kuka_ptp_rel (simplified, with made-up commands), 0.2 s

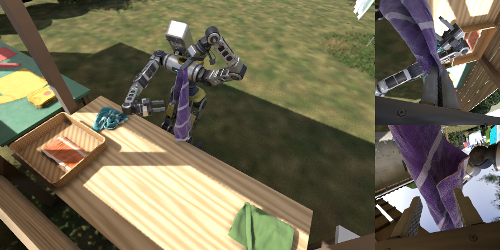R joints 81 -8 -58 27 146 -105 -84, 448 115 1134, -71 70 -2, -70 -71 0, 50. L joints 153 48 -98 76 139 -102 -58, 360 208 1393, 30 -49 -82, 90 -15 42, 3. Torso joints 404. Base. Camera 1099 672 1936, -57 -32 -75, -55 84 6

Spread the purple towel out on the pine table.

R: PTP_REL {A1 -1.17, A2 0.28, A3 0.36, A4 3.63, A5 0.10, A6 1.70, A7 1.43}
L: GRIP(3.9)
